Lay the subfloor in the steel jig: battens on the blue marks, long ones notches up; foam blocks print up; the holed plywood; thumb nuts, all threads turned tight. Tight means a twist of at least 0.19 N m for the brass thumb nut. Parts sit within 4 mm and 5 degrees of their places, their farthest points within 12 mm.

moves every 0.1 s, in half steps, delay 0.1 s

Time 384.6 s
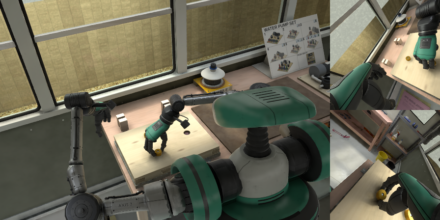C537 R481719476500600500410500456023t514527625i525567626m506563625r490540566l479539560e584672497 L431679471500600500485500401070t515496624i521411626m504410625r487410622l472408608e434678379

Rt504529489i497482494m499487494r500500497l501500497
R502500499500506500500t505538483i497477492m499483492
R502500499500536500500t505530488i497481494m499488495r500500497
R502500499500566500500r500500497l501500497
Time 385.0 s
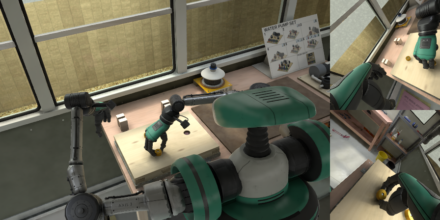C537 R481719476500600500409500459018t513530624i525566626m506560624r490540563l479539557e585670497 L431679471501600500485500401070t515496624i521411626m504410625r487410622l472408608e434678379

R501500498500556500500t507531487i495480493m499490495
R499500498500526500500t508529488i496481493m500491495r500500497
Rt508521492i497485495m500495497r500501497l500500498
Rt508522492l500500498
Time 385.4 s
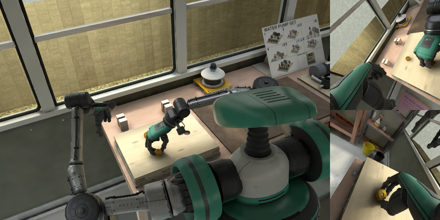C537 R481719476500600500401500489017t511530623i525565625m505559623r490540560l479539554e587665497 L431679471500600500485500401070t515496624i521411626m504410625r487410622l472408608e434678379

Rt508524491i497484495r500501497l500501498
R499500498502516499500
R499500498501548498500r500501498l500501499
R499500498500560500500l500501499e490450486
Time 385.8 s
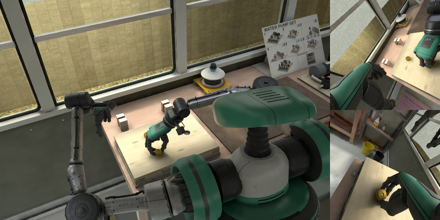C537 R481719476500600500400500502017t511530623i526565625m505559623r490541557l479540552e586662496 L431679471500600500485500401070t515496624i521411626m504410625r487410622l472408608e434678379

R499500498500540500500
Rt511524491i496485495r500502499l500501499
hold
R498500499
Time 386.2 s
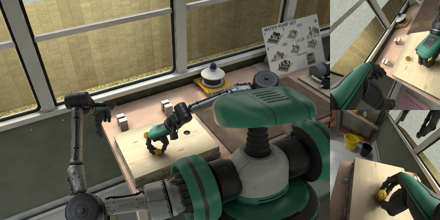C537 R481719476500600500402500519017t510530623i525565625m505559623r490543556l478542551e586658495 L431679471500600500485500401070t515496624i521411626m504410625r487410622l472408608e434678379

R498500499500504500500t513524491m500495498
R498500499500520500500
R498500499501538498500
R498500499501534498500
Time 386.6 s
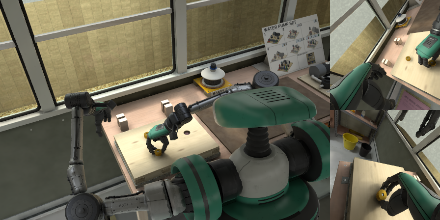C537 R481719476500600500405500531017t510530623i525565625m505559623r490543556l478542551e584656494 L432678471500600500485500401070t515496624i521411626m504410625r487410622l472408608e434678379

Rt514525491i496484494r499500500
hold
hold
R498502499500518500500t516525491
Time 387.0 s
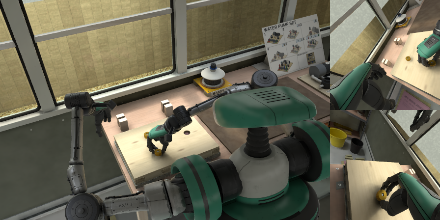C537 R481719476500600500407500537017t510530623i524564625m505559623r490543556l478542551e583656494 L431679471500600500485500401070t515496624i521411626m504410625r487410622l472408608e434678379

R497502497500534500500
R497500497500528500500
Rt517526490m500496499
hold
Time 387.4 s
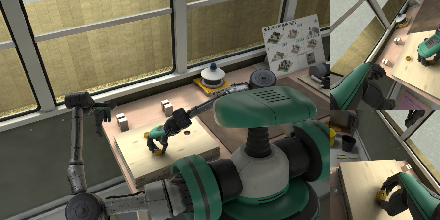C537 R481719476500600500414500551017t510529623i524564625m505559623r490543556l478542551e581654492 L431678471500600500485500401070t515496624i521411626m504410625r487410622l472408608e434678379

hold
R495502497500520500500
R495502497500534500500
R495502497500530500500
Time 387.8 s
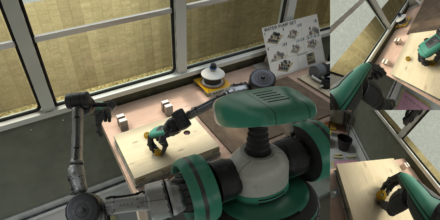C537 R481719476499600500420500560017t510529623i524564625m505559624r490543556l478542551e580654491 L432678471500600500485500401070t515496624i521411626m504410625r487410622l472408608e434678379

hold
hold
Rt518525491m500497499
hold
R495502497499510498500
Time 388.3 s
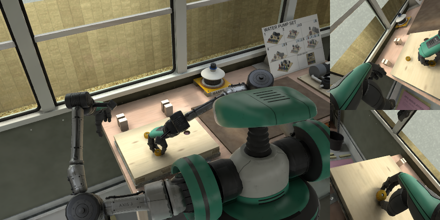C537 R481719476500600500423500564017t510529623i524564625m505559624r490543556l478542551e579653491 L432678471500600500485500401070t515496624i521411626m504410625r487410622l472408608e434678379

R494502495499528498500e477518494
R494502495500532500500e474528495
Ri498486495m500496497
R492502494500506500500
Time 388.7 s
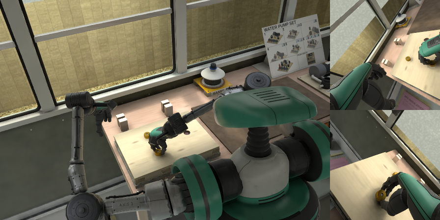C537 R482719477500600500434500575015t510530623i523563625m505556623r490543556l478542551e576657490 L432678471500600500485500401070t515496624i521411626m504410625r487410622l472408608e434678379

Rt517523491m500498498
hold
R491500492t513518494i498489497m500499500
R491492492t505506499i499496499m500499500e496506499
R491482492t500500501i500499500m500499500e496512501
R491472492t501500500i500499499m500499499e496512501
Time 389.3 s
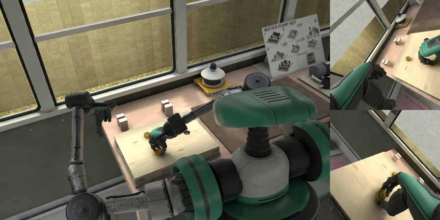C537 R481718476500600500434500575017t508528623i523564625m505556622r490543556l478542551e576658491 L431679471500600500485500401070t515496624i521411626m504410625r487410622l472408608e434678379

R494468493m500499499e498506501
R496478493t502502499i500501500m500499499e498506501
R499490496t501497500i500505501m500505500r500500501l500500501e498500499
Rt503490501i500512501m500515503r500498504l500499504
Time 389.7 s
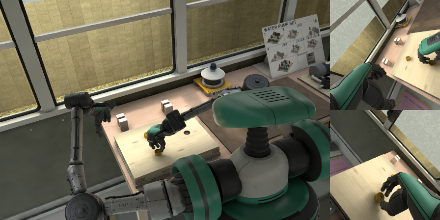C537 R480714475500600500434500575016t510529623i524564624m505556622r490543556l478542551e575659491 L431679470500600500485500401070t515496624i521411626m504410625r487410622l472408608e434678379

Rt504489501i500512501m501518503r500499503l500499503
Ri500508500r500498506l501498505
Rt502496500m501507501l500500503
Rm500503501r500500504l500501503
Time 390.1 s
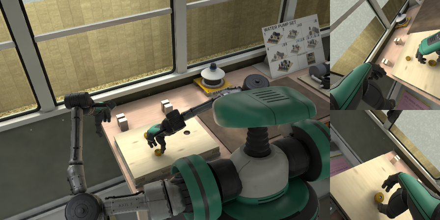C537 R481714476500600500434500576042t514518624i524576625m506574625r490540562l478540556e575659491 L431679471500600500485500401070t515496624i521411626m504410625r487410622l472408608e434678379

Rt501499500r500501503l501500502
Rm500501500r500500502l501500501
R500500500r500500502
R500510500l500499501e501514504
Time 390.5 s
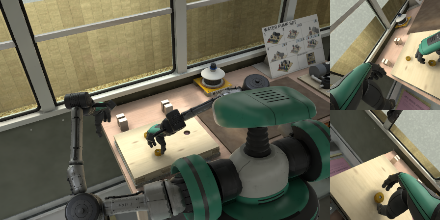C537 R481714476500600500434500576044t515517624i524576625m506576625r490541565l478540558e575659491 L431679471500600500485500401070t515496624i521411626m504410625r487410622l472408608e434677379

R500520500r500500501e497526505
R500526500e497530505
R500526500500496500500l501500501e500532506
R500516500500470500500l501500501e521524515
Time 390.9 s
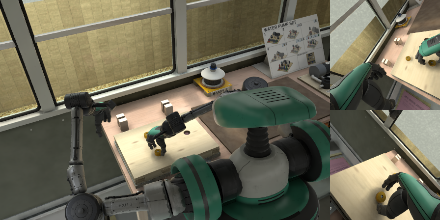C537 R481718476500600500434500575044t515517624i524576625m506576625r490541566l478539559e575664492 L431679471500600500485500401070t515496624i521411626m504410625r487410622l472408608e434677379

R502506499500442500500e538520522
R502504501500426500500
R501504502500422500500
R501502502500422500500e536520517
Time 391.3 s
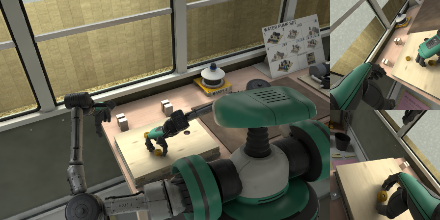C537 R481719476500600500411500545044t516517624i523576625m506576625r490541566l479539560e583668496 L431679471500600500485500401070t515496624i521411626m504410625r487410622l472408608e434678379

R501502502500428500500t499502500i500498500m500498500
R500502500499452502500t499508500i500492500m500492500
Rt500511500i500489500m500488500
Rt500511500i500489500m500488500
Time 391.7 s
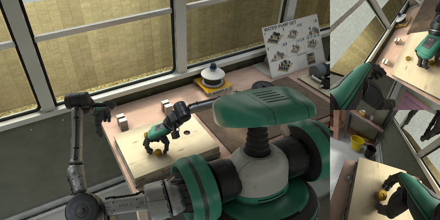C537 R481719476500600500400500506037t515520624i523572625m506571625r490541566l479539560e586671498 L431679471500600500485500401070t515496624i521411626m504410625r487410622l472408608e434678379

Rt500511500m500495500
Rt500503500i500499500m500496500
Rt501515496i499493498m500494497r500500499l500500499
Rt503531488i498485495m499486494r500500497l500500497
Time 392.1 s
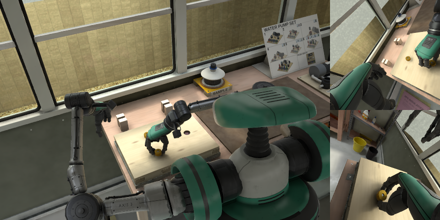C537 R481719476500600500400500506024t515525625i524566625m506563625r490541566l479539560e586671498 L431678471500600500485500401070t515496624i521411626m504410625r487410622l472408608e434678379

R500504500500506500500t505542480i497479492m499482490
R500504500499536498500t505540481m499484492r500500497
R499504498499566498500t506540480i497477491m499482491r500500497l501501498
R499504498500556500500t506537483i497479492m499483492l501501498
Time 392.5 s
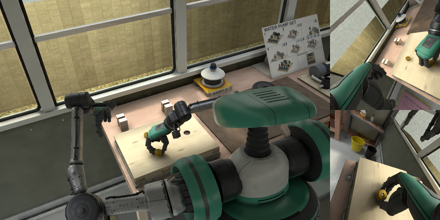C537 R481719476500600499402501521019t513528624i523565625m506561624r490540563l479539557e585669497 L431679471500600500485500401070t515496624i521411626m504410625r487410622l472408608e434678379

R498502501502528501500t507532487i497482494m500486494r500500497l501501498
Rt509530489i497484495r500500497l500500498
Rt509526491i498486496m499489496l500500498
Rt508521494i498489497m499492497r500501497l500500498
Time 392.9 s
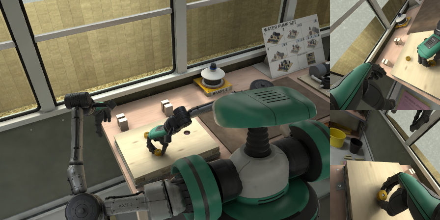C537 R481719476500600500408499539019t512528624i524564625m506560625r490540559l479540553e583668496 L431678471500600500485500401070t515496624i521411626m504410625r487410622l472408608e434678379

Rt507519495i498490497m500493498l500501498
Rr500501498
Rt507521494i498489497m500493497r500501499l500501499
Rt507523493i498488496m499492496r500501499
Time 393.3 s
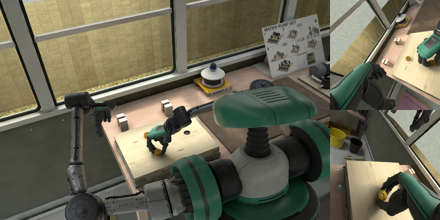C537 R481719476500600500408500538020t513527624i524564625m506560625r490541557l478541552e583668496 L431679471500600500485500401070t515496624i521411626m504410625r487410622l472408608e434678379

R499504498499516498500t507525492
R499504498499546498500t507525492i498487496r499501499e475480486
R498504499500554500500t508527491i498486495m500491496
R498504499501536502500t508529490i498486495
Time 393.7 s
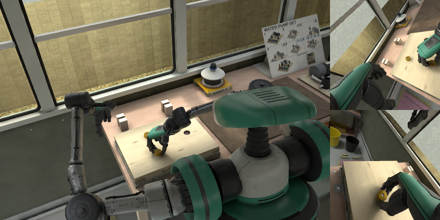C537 R481719476500600500416500555020t513527624i523564625m505560624r490542556l478542551e580665494 L431679471500600500485500401070t515496624i521411626m504410625r487410622l472408608e434677379

Rt509528490
hold
hold
R498504499499534498500
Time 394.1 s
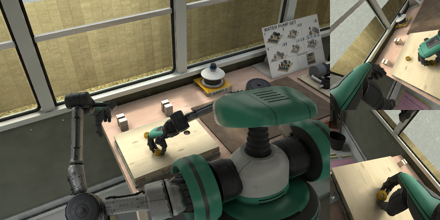C537 R481719476500600500422500562020t512527624i524563625m506560625r489543556l478542551e579665494 L432679471500600500485500401070t515496624i521411626m504410625r487410622l472408608e434677379

R498504499500560500500t510527491
R497504497502552499500
hold
R498504499500506500500t514525491i498488496m500491496
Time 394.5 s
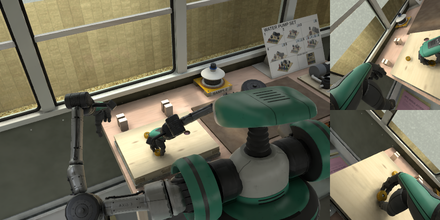C537 R481718476500600500442500581020t510527624i524563625m506561625r489543556l478542551e573664490 L431678470500600500485500401070t515496624i521411626m504410625r487410622l472408608e434677379

hold
hold
R496504499500522500500t515527491i497487496m499490496
R496504499500538500500
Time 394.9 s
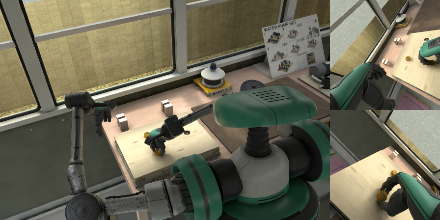C537 R481719476500600500446500584020t511527624i524563625m506560625r489543556l478542551e572665490 L432678471500600500485500401070t515496624i521411626m504410625r487410622l472408608e434677379

R496504499500532500500
hold
R498504499t517527490
hold
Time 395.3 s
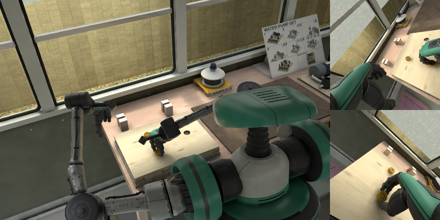C537 R481719476500600500457500590020t510527624i524563625m506560625r489543556l478542551e569665488 L432678471500600500485500401070t515496624i521411626m504410625r487410622l472408608e434677379

hold
Rt509514497i498493498m500495498
Rt499500500i500499500m500499500
Rt500499500i500501500m500501500
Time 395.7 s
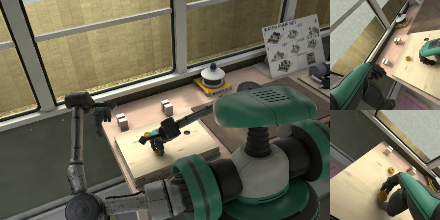C537 R481718476500600500457500590020t510526624i524563625m506561625r489543556l478542551e569665488 L431678471500600500485500401070t515496624i521411626m504410625r487410622l472408608e434677379

Rt501499500i500502500m500502500
Rt502498500i500503500m500502500
Rt502497500i500504500m500503500
Rt505494500i500509500m500509500r500500503l501498502
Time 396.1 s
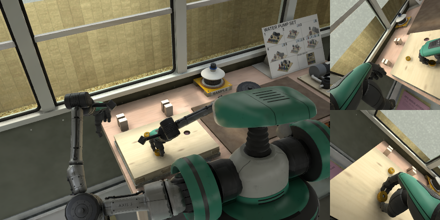C537 R481719476500600500458500591025t508524623i524565625m506563625r489543556l478542551e569665488 L431679471500600500485500401070t515496624i521411626m504410625r487410622l472408608e434677379

Rt507494501i500510501m500510500r500499504l501498503
Rt508495501i500510500r500498507l500498506
Rt507497501l500499505
R500504500500482500500t506498501i500505501m500500501r500501503e512492507
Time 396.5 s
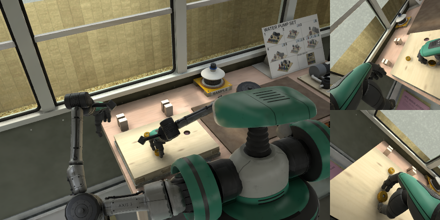C537 R481719476500600500457500590040t514519624i524576625m506573625r490541563l478539557e569665488 L431679471500600500485500401070t515496624i521411626m504410625r487410622l472408608e434677379

R498504501500448500500t503503500i500501500r500500504l501500503
R500504500500420500500t501511499i499495500m500496499r500499501l501500501
R502504499500408500500t499520496i499490499m500493498r500499498l501501498
R502504501500408500500t499522494i499488498m500491497r500500497e561518532
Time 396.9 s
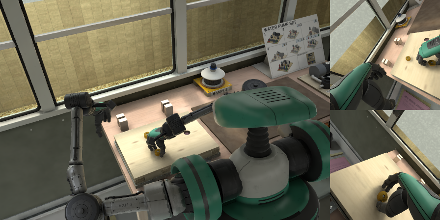C537 R481719475501600500422501563031t518525624i523573625m506569624r490540564l479539558e578666494 L431679470500600500485500401070t515496624i521411626m504410625r487410622l472408608e434677379

R501504504500408500500t498515496i500493499m500495498r500500497
R498502509498408501500t497510498m500498500r500500497l501500498
R496500507499406502500t494505500i500501501m500500501l500500498
R496500509501406502500t492502500i501502501m500501501r500501497l500500498
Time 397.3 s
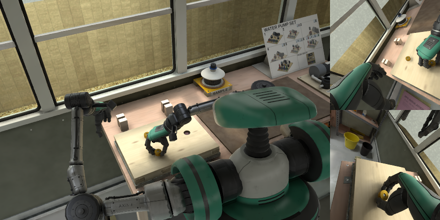C537 R481719475501600500400501504022t523529623i523567624m506566624r490541560l479540555e586671497 L431678470500600500485500401070t515496624i521411626m504410625r487410622l472408608e434678379

R497500511501408502500t490500500i501503501m500502501r500501497l500500498e491540496
R496500509499426502500t491511496i500496499m500496498r500501499l500501499e483530492
R497500503499460502500t499528489i498488496m500489495
Rt505540480i498481493m500483492r500501499l500501499
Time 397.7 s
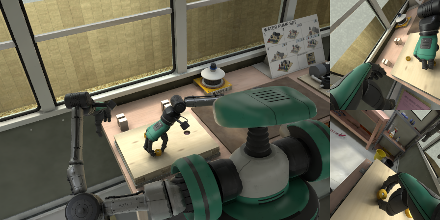C537 R481719476500600500410500457021t516529623i523568625m506564623r490541559l478541553e584677497 L431679471500600500485500401070t515496624i521411626m504410625r487410622l472408608e434677379

R498500499500498500500i498481494m500486494
R498500499500520500500t504539480i498479493m499485493r500501498l500501498
R499500498500556500500
R499500496500564500500t504539480m499486494
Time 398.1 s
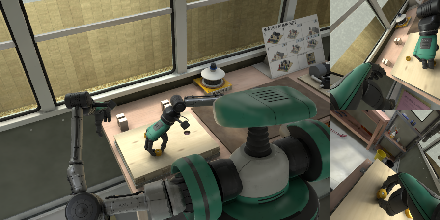C537 R481719476500600500404500471018t514531623i525567624m505561622r490542557l478542552e585675497 L431679471500600500485500401070t515496624i521411626m504410625r487410622l472408608e434677379

R497500497500540500500r500501499
hold
Rt511538481i496482494
Rt512537482i496483494m501488495
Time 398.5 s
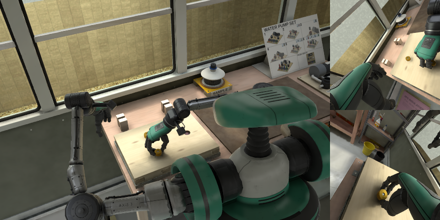C537 R481719476500600500401500488017t510531623i525566624m505561623r490543556l478542551e587672498 L431678471500600500485500401070t515496624i521411626m504410625r487410622l472408608e434677379

R496500501500504500500t512535483m501489495
R496500501500522500500t512534484i496484494
R498500499500536500500m500489496
R498500499500532500500t512533485i496485495m500490496
Ri497484495
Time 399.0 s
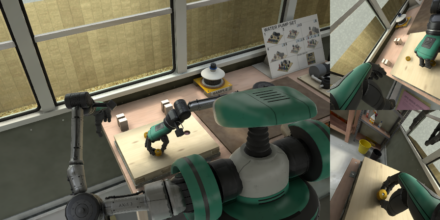C537 R481719476500600500400500503018t510531623i524566624m506562623r490543556l478542551e587670498 L431678471500600500485500401070t515496624i521411626m504410625r487410622l472408608e434677379

hold
hold
R496502499499522498500t514533485
R496502499499538498500e490476495
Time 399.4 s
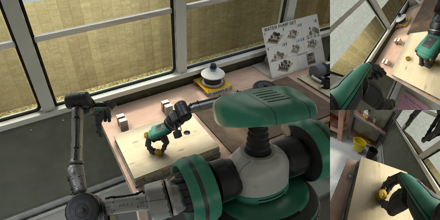C537 R481719476500600500400500510018t510531623i525565624m506562623r490543556l478542551e586670497 L431678471500600500485500401070t515496624i521411626m504410625r487410622l472408608e434677379

R498502499500532500500
R496502501500516500500t517533486i496485495
R497500497m499492497
Rt517529488i496486495m499495498
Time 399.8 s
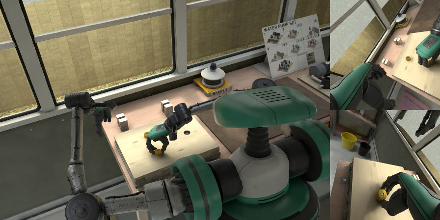C537 R481719477500600500403500523015t511532623i525566625m506558622r490543556l478542551e586667497 L432678471500600500485500401070t515496624i521411626m504410625r487410622l472408608e434678379

Rt516528488m500497499
R494502493500516500500t516526489i497486496m500499500
R494502493500544500500t516527488
R496502493500550500500
